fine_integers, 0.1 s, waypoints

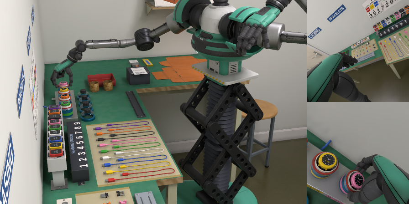R 610 -503 886, -1 -1 -100, 97 -25 0, 55, tips 15 10 125, 24 80 125, 6 80 126, -10 40 64, -21 39 58. L 236 476 1279, 0 0 -100, -100 0 0, 96, tips 15 12 123, 21 -106 124, 4 -106 125, -13 -107 122, -28 -104 102. Base. Camera 1121 1455 1634, -43 -81 -39, -88 47 0
61010,-50298,88593,24777,19267,-135,5512,1495,1028,12483,2365,8043,12546,609,8037,12571,-998,4046,6428,-2107,3934,5832,23603,47581,127902,22219,-22191,-5,9600,1508,1200,12309,2108,-10568,12423,399,-10622,12529,-1252,-10687,12155,-2812,-10442,10219,0,0,0

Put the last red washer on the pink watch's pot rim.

60968,-50303,88465,24824,19284,-112,5542,1495,928,12483,2366,8048,12547,610,8053,12571,-1018,4064,6358,-2071,3936,5848,23567,47612,127877,22220,-22202,-1,9600,1508,1198,12309,2108,-10568,12423,399,-10622,12529,-1252,-10687,12155,-2812,-10442,10219,63,-52,-2
